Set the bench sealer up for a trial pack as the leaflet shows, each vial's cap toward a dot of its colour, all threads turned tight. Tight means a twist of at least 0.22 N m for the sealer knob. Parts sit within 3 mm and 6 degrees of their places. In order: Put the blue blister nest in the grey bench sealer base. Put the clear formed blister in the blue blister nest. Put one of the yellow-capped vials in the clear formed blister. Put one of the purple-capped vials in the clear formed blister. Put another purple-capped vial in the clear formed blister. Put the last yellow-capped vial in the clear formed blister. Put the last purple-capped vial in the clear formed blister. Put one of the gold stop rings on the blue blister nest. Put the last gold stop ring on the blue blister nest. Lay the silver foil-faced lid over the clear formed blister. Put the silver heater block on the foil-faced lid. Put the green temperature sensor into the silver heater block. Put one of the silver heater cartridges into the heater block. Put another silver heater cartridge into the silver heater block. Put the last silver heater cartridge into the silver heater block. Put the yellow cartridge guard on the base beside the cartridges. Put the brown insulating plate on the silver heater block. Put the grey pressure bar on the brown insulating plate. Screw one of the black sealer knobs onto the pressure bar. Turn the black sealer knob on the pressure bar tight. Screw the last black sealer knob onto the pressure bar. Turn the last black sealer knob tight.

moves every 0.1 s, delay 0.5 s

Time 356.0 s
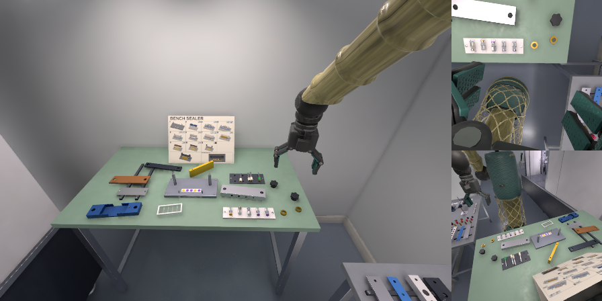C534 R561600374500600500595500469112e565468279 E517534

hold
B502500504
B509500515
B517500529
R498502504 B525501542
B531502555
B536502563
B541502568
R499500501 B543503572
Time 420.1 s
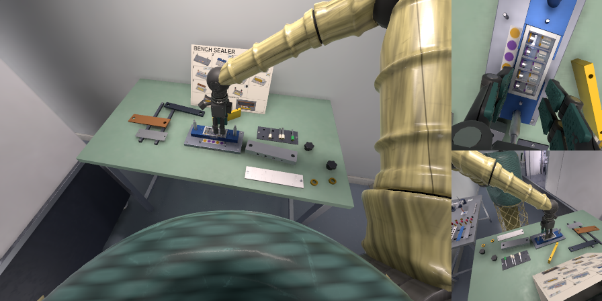C554 R497647394500600500521500598049e589520352 E497554

R546509471e540500478
R545510472e539501477
R546510471499500499500e539503476
R546509472e540504474
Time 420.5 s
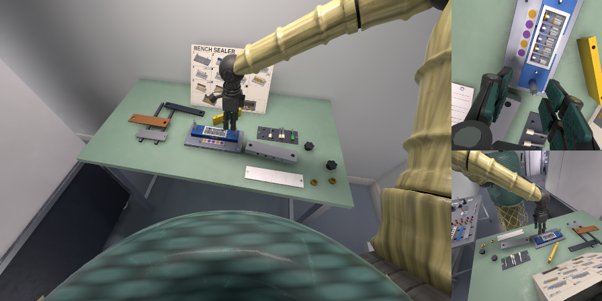C554 R512638384500600500521500598049e606514342 E497554

R546510472e540506471
R545510472e540508469
R545510472e541509466
R546509472e541511463
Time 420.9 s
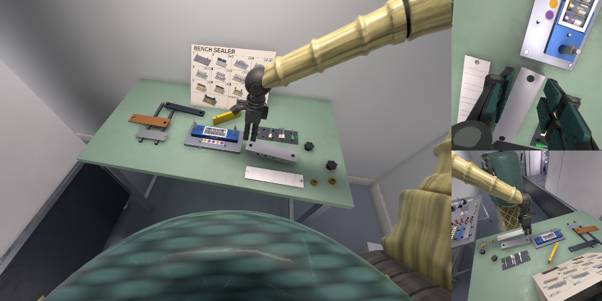C554 R532642372500600500521500598044e624514331 E497554

R546509472e542514459
R546509472e542517455
R546510472e542521451
R545510473e539524449
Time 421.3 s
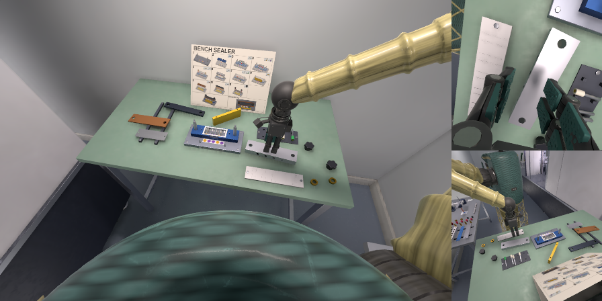C554 R551646359500600500521500598044e642517317 E497554

R542511474e537528447
R537514477
R531516481
R521517488
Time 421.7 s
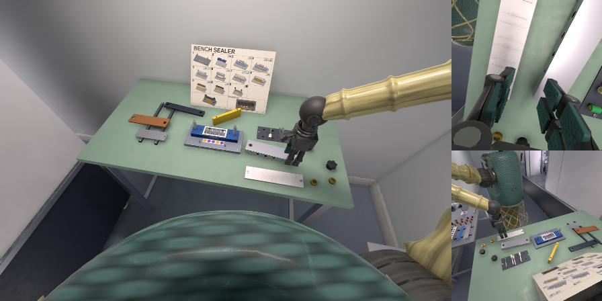C554 R571650347500600500521500598044e661525296 E497554

R511516494e506513493
R504510498e502507500
Re500501502
hold
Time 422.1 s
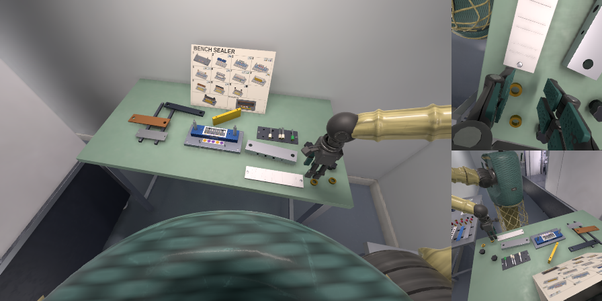C554 R588656336499600500520500598044e674539275 E497554

hold
R499509499
R499517499
R499518499
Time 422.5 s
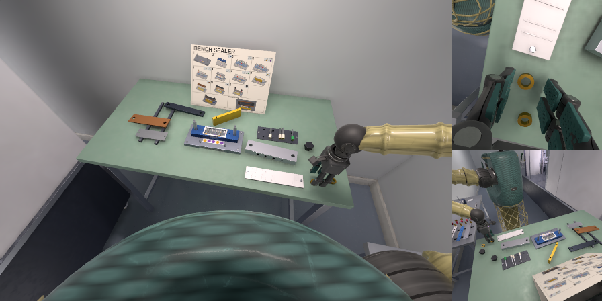C554 R593661333500600499521501598044e676542272 E497554

R499514499
R499508499
hold
hold
